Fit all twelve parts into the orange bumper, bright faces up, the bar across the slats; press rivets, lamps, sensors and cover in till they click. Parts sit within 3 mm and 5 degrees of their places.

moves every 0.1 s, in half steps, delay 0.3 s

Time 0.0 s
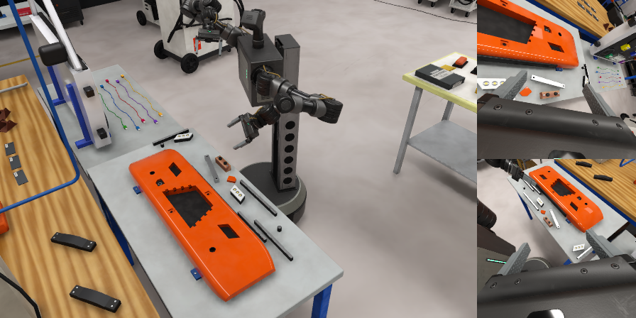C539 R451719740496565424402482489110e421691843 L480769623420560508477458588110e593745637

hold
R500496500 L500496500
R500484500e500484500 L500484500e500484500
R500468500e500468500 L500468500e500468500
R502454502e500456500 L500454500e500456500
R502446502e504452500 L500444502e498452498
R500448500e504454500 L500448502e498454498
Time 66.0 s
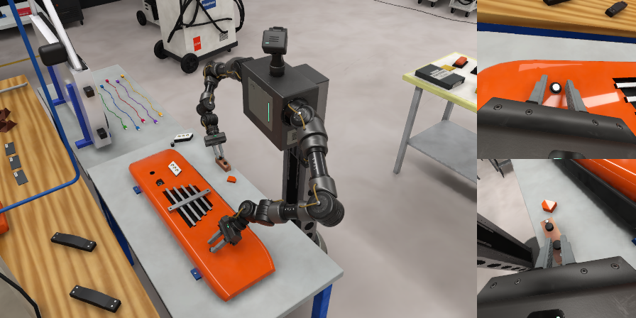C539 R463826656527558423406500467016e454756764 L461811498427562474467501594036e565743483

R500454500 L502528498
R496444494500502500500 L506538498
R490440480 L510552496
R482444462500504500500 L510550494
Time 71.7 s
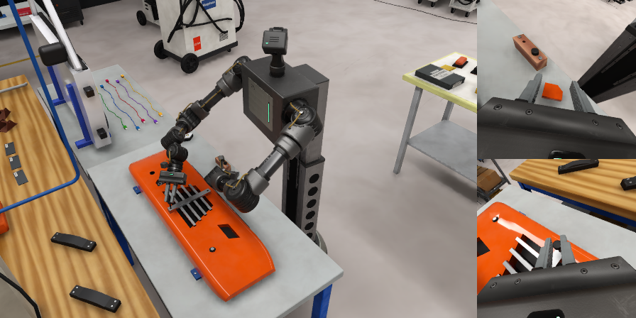C539 R413802553485559421402500519016e426775671 L478825626525555580596500470056e493762521

R500528500 L502526500
R500522500 L500518500
R500512500 L500510500
hold
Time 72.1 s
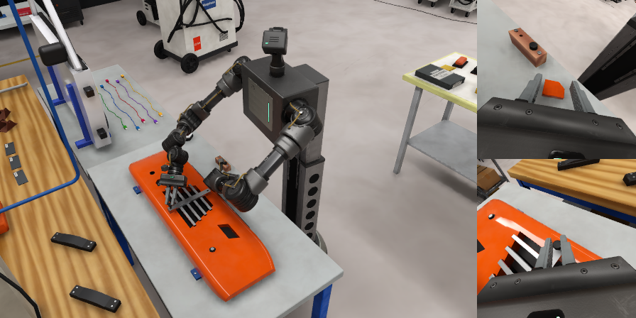C539 R413807553485559421402500519016e427777671 L478830626526554580595499470056e493765523

L500500500
hold
hold
R500498500500500500516 L500500500500500500460
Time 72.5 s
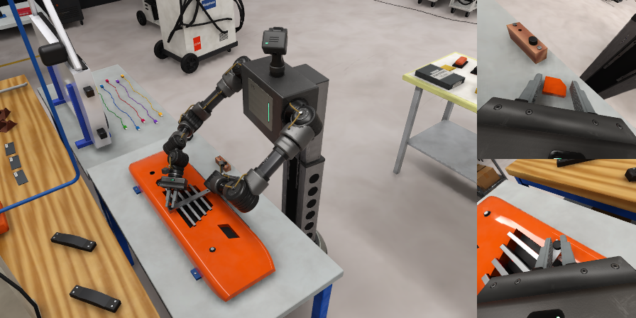C539 R413809553485559421402500519016e428777671 L478832626526554580595499470056e493765523

L500500500500500500460
L500500500500500500460
L500500500500500500460
L500500500500500500490
L500500500500500500490
R500494500 L500500500500500500490
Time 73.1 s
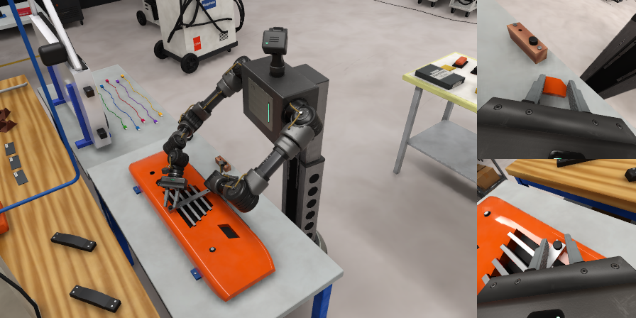C539 R413809553485559421402500519032e428777671 L478832626526554580595499470043e493765523

R500480500
R492478504500500502500
R474488510500500504500 L500498500
R470504512500500504500 L500490500
R482510506 L500480500
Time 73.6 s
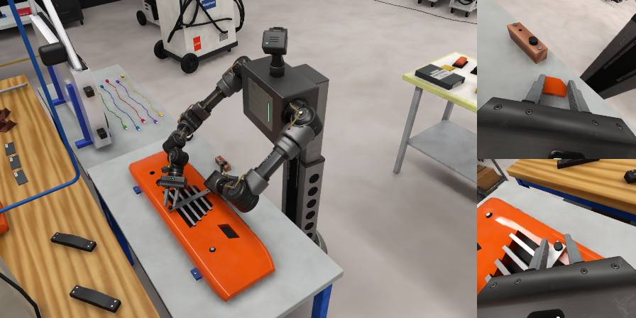C539 R412806553485559421402500519032e427776671 L478832625526554580595499470043e493765523

R496518502 L500466500
R500528502 L502452500
R500540506 L498444500500498500500
R500554510 L490442498500494500500
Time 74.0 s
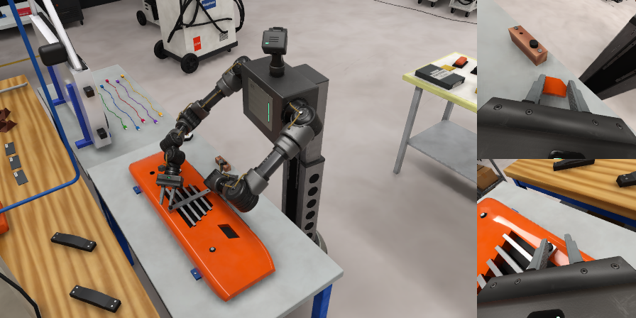C539 R408807555484558420402498519032e426776673 L478828626526554580595499470043e493764522

R498552508 L478446494502486500500
R498536504 L468456490502480500500
R498516498 L458470486502472498500
R500498496e498492486 L452484486502466498500
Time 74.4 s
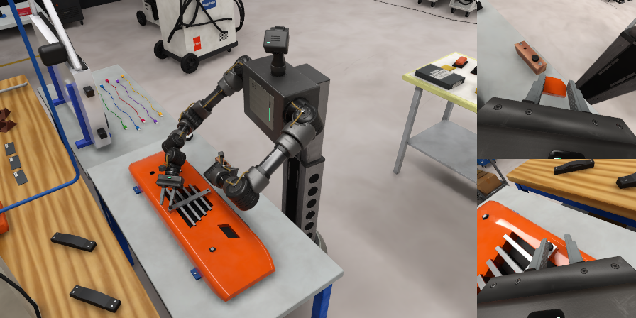C539 R408808555484555418402499519032e427777674 L478818626523555580596500473043e492759519

R500478504508502502500 L448490486500462500500
R500458520504504502500 L450492488500460500500
R496454544502506502500 L452492490500460500500
R493468564500510502500 L452494490500460500500
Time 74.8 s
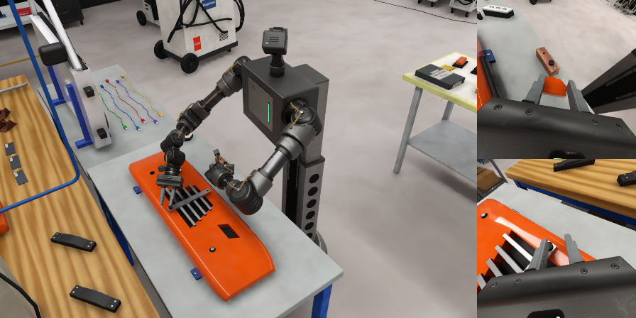C539 R408807555484558420402499519032e427777674 L469812623506554584600499494043e497759514

R491486580500512500500 L450496490500460502500
R489504596500514500500 L450496488500460502500
R485510608498518500500 L450494488500460500500
R487514612498518500500 L450494488500460500500
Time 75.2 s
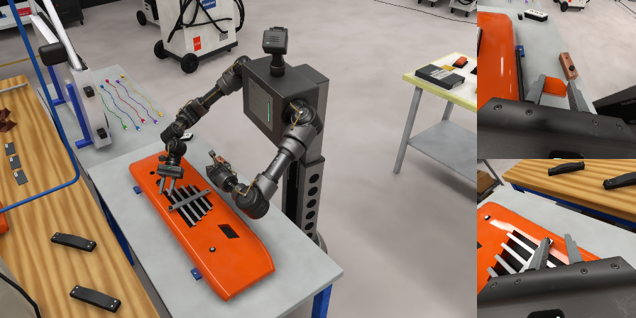C539 R407800567478558422403498526032e424775683 L458811620479554581597499525043e503763511

R487514614498518500500 L452494488500460500500
R485516614500518500500 L452494488500460500500
R487516612500516500500 L450494488500460500500
R487514610498516500500 L450494486500460500500e496518520
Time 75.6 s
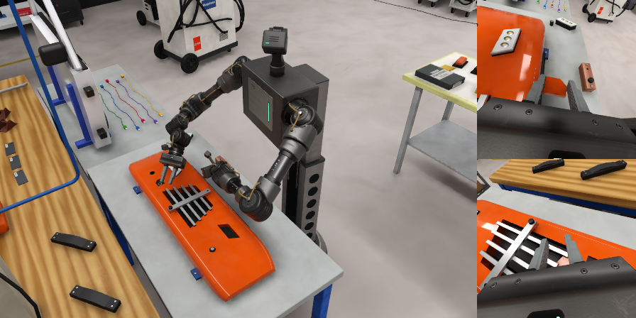C539 R404801587469557424407498536032e426777700 L449810618459554573587499549043e506766511

R487514614498518500500 L450494486500458500500e492520522
R487516612498518500500 L452494488498460502500e492522528
R487514610498518500500 L452494488498460502500e490524532
R487514610500518500500 L452494486500460500500
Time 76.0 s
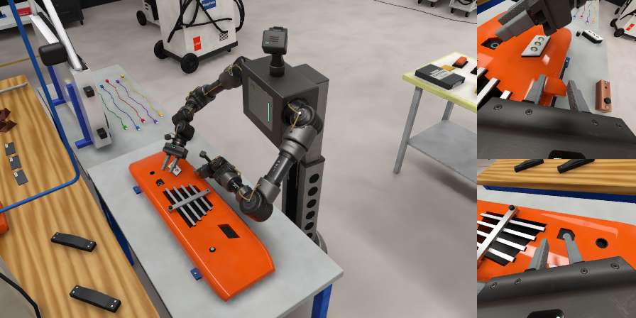C539 R401805614459557429413498549032e434775728 L437808615438554557567499574043e506771515

R487516612500518500500 L452496486500460500500
R485514614498518502500 L452494486500460500500
R487514614498518502500 L452494488500460500500
R487514614498518500500 L452492486500460502500
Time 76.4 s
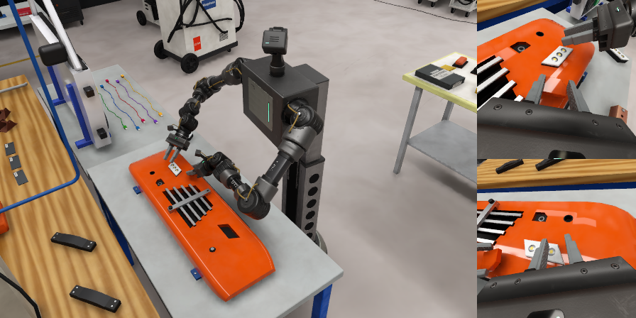C539 R398808637450557434420499560032e443768748 L427807612425555537544499590043e503775522

R487514612500518500500 L452494486498460502500
R485516612500518502500 L450494484498460500500
R487516612500518502500 L450492486500458500500
R487514612498518500500 L452494486500460500500
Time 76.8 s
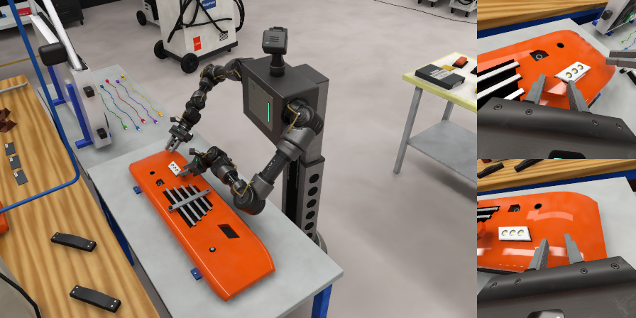C539 R396811660442556440428500569032e452756763 L417806609417554514517499599043e498778532

R487516608498518500500 L452492486500460500500
R489518596500516502500 L452494486500460500500
R491522580500512502500 L454494488500460502500
R491526564500510500500 L454494486498460500500
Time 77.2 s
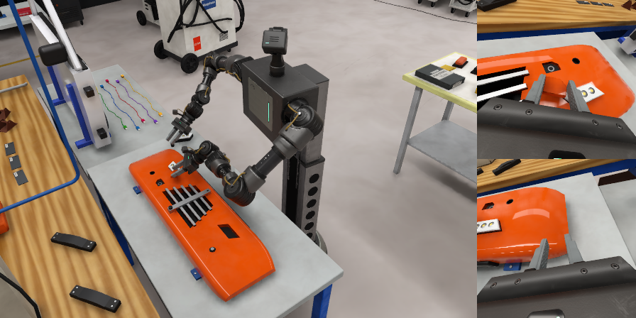C539 R393814684435555448437500578032e456741771 L407805606417555490487499599043e488774543

R494528544500508500500 L456496486498462500500
R498528524 L460500488500468500500
R500524510500502500500 L468506490500472500500
R500518504 L476514492500478500500
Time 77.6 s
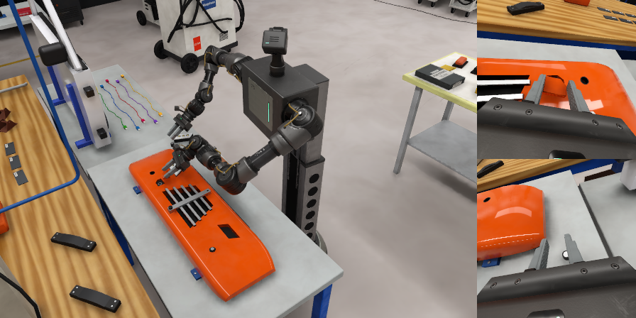C539 R391819697431554452443500582032e457737773 L397804603423555467460500592043e481770556

R500510500 L484518496500486500500
L490522496500492500500
L496520498
L500516498
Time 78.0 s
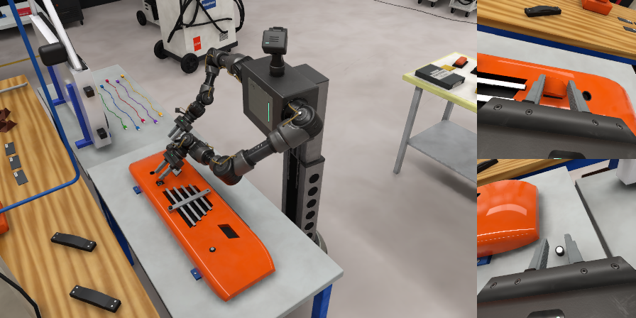C539 R391823699431554453444500583032e458740772 L391807601430554454446500584043e478769566

L500510500
L500506500
hold
hold
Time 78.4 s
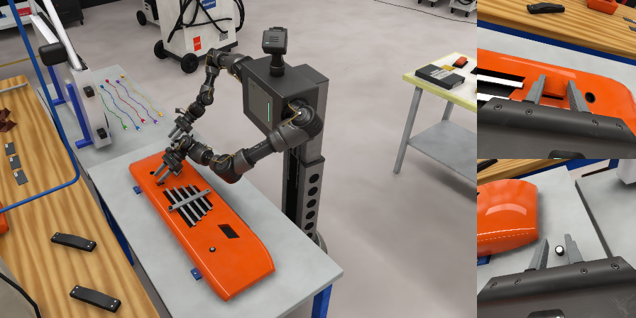C539 R391823699431554453444500583032e458741772 L391810601430554453444500583043e479770568

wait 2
L502502500500498502500
R500502500 L504506502
R500510498 L504508502502498502500
R500518498 L502508500
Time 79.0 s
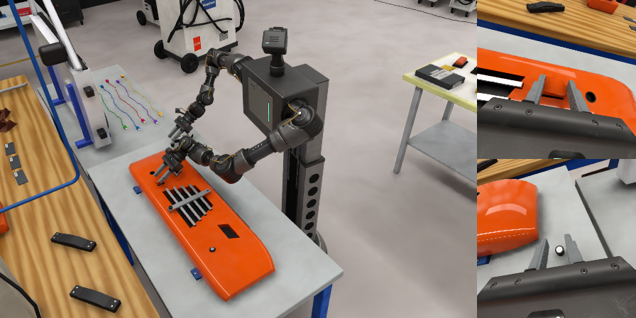C539 R391823699431554453444500583032e458741772 L391810601430554453444500583043e479770569

R500526498 L500508498
R500530498 L500510500
R502526500 L500510500
R502518500 L500510500
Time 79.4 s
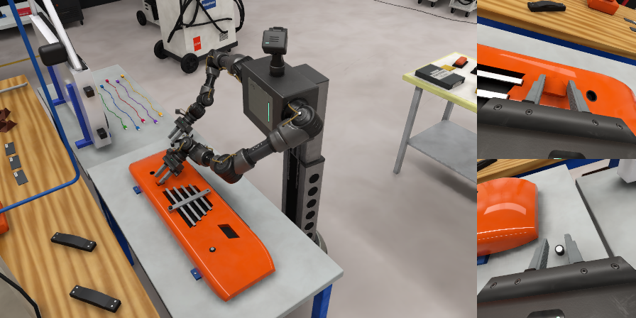C539 R391826699431554453444500583032e459744772 L391812601430554453443498582043e479770569

R500510500
hold
hold
hold
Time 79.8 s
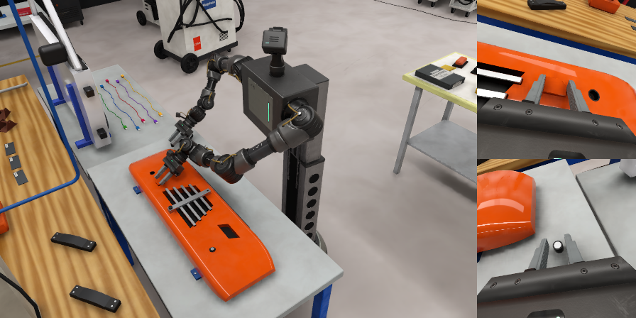C539 R391831698431554453444500583032e460748771 L391814601430554453443499582043e479771570

R502498500500500500468 L502500500500500500510
L500500500500500500508
R500500500
hold
L502500500
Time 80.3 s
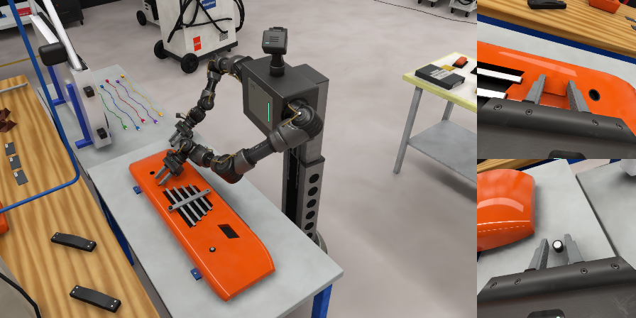C539 R391831698431554453444500583025e460748771 L391814601430554453443498582043e479771570

hold
L500494500
L500484500
L504482492498504498500
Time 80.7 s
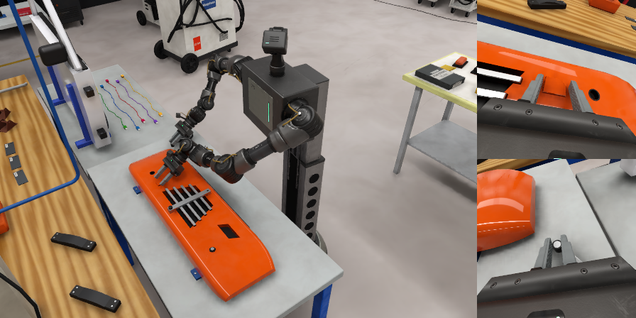C539 R391830698431554453444500583018e460748771 L391814601430554453443498582051e479771570

R500498500 L510490482496512498500
R500494500 L516500474496518496500
R500488498 L518504470496520496500
R500480498 L514506476496516498500
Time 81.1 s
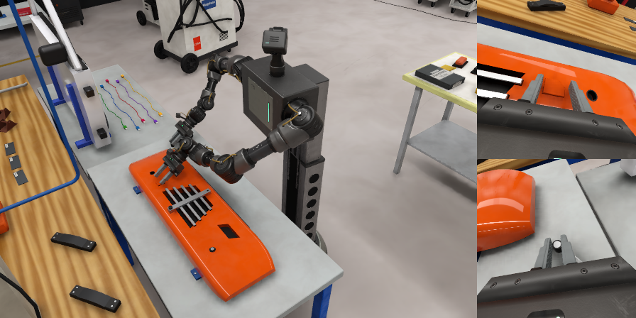C539 R391830698431554453444500583018e460748771 L391812601430554453444499583051e479770568

R502474500 L508510488
R500468494 L504518498
R496464482 L502528498
R492462462 L506540492
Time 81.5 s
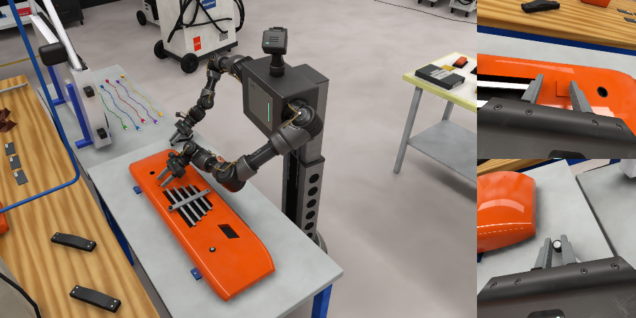C539 R391828698431555453444500583018e459745772 L395812596425554461456503590051e482771556

R488462444 L506552486e514522508
R485466424
R479472408 L498534488
R494516520 L490506496500500498500
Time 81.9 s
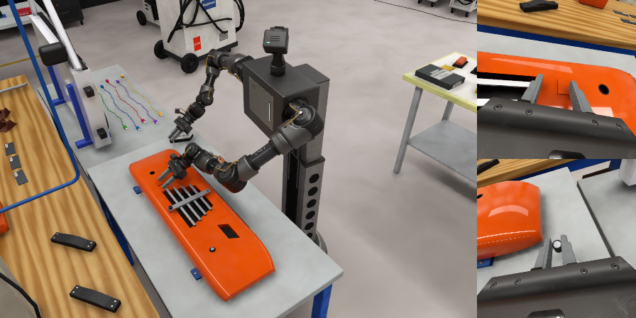C539 R391821695430554453444500583018e458742772 L396813596424552462456500590051e482771555

hold
hold
hold
R502498500
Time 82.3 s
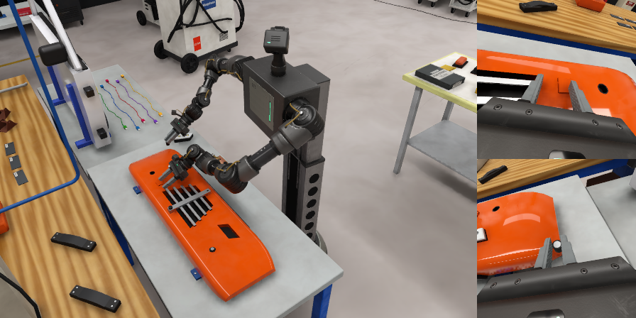C539 R390819689431555454444500583018e457743771 L395814596421550464457496590051e482771554

R498498494 L500504496498498496479
R494496480 L498498498
R492490464 L498486500
R492484444 L500472500
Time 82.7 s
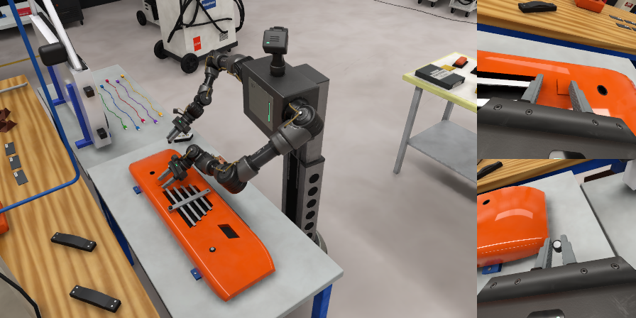C539 R390818690430554453444500583018e457743771 L395813596422551464456497590051e482771555

R491478426 L504462502500502498500
R489472408 L512462506500508498500
R485468396 L522470514500512500500
R483466390 L534480524500518500500
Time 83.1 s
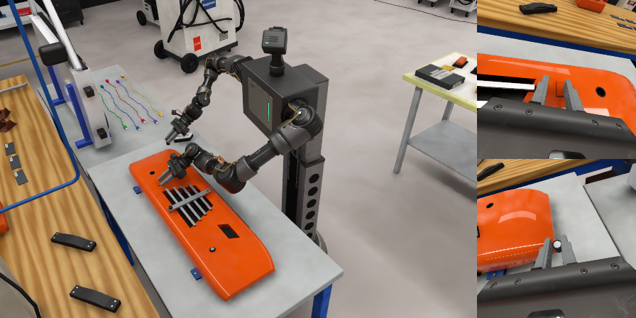C539 R388816682431554453444500583018e456751768 L395810596423552463456498590030e481770554

R485466388 L546492532500526498500
R485466392 L558504540500534496500
R485466390 L566512547500538496500
R485468390 L570516551500538498500
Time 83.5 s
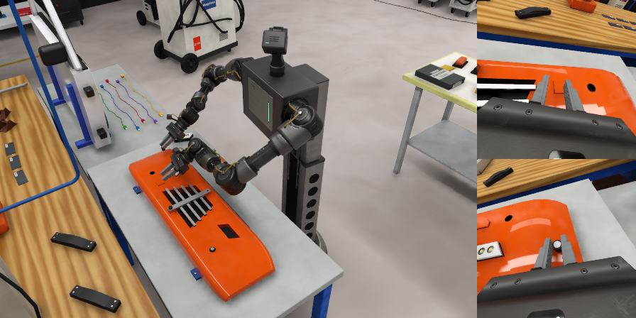C539 R385810663430554453444500583018e452763759 L399804599420552470464498593030e482769550

R485472394 L570518551500540498500
R487480406 L570518551500540498500
R489492418 L572518551498540496500e518508476
R493506436 L572516553498540496500e520510480
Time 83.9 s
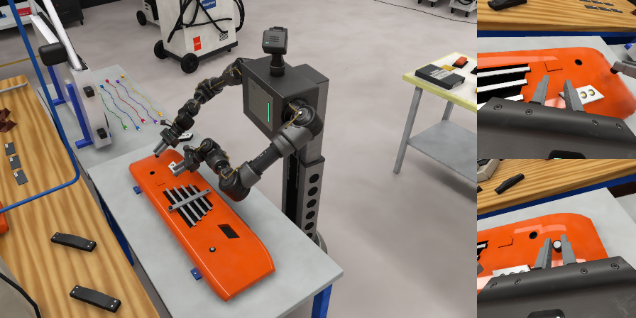C539 R382803637430554453444500583018e440776735 L414806610416554493492499600030e486769540

R494518454 L572518553498540496500e518510482
R498526474 L572516553500540498500e512502484
R498530488 L572518553498540498500
R498526498 L572518551498540498500
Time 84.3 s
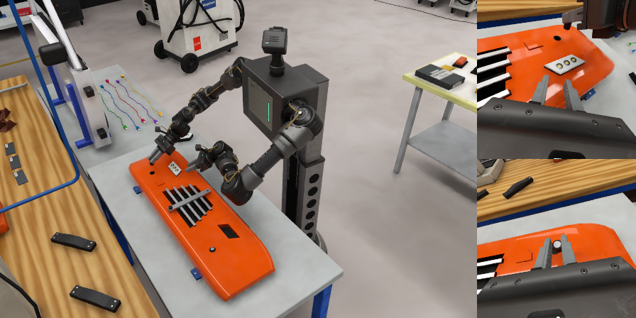C539 R380802623431555453444500583018e436780723 L427809619418556514517500599030e488770536

R502520500 L572518553498540498500
R502510500 L572516551498540498500
L574516551498540498500
L572516551498540498500
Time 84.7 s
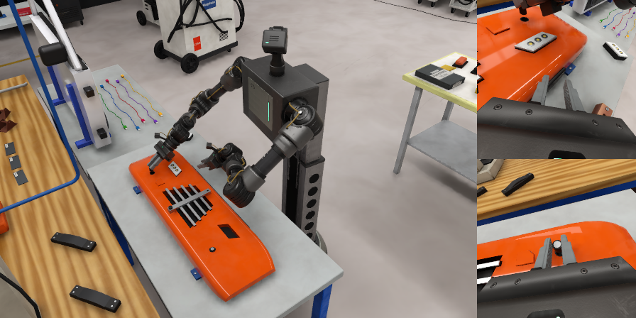C539 R379808619431555453444500583018e438783720 L443813631427557538547501588030e490770534

L570516549498538496500
L560514542498534498500
L548512532498528498500
L536508524498520500500
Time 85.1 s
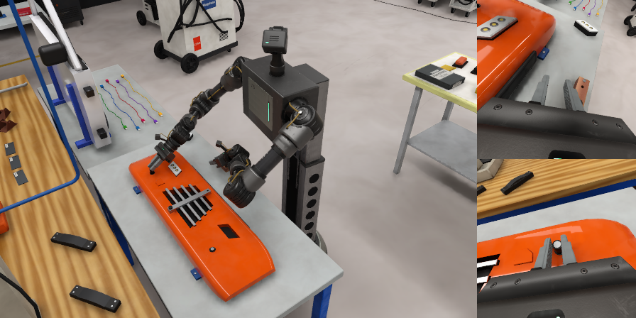C539 R379809619431555453444500583018e438783719 L458817642441559556570502572030e489770535

L524506516500514500500
L514504508
L504502502
hold
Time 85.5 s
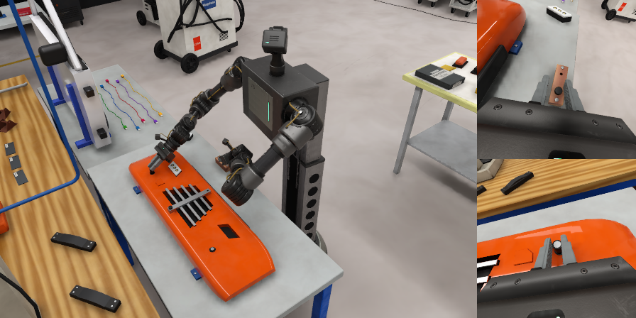C539 R379808619431554453444500583018e438783719 L467819648452560564581502559030e488769536

hold
hold
R500506502
R498512502500500502500
R500514500 L500498502502500498500
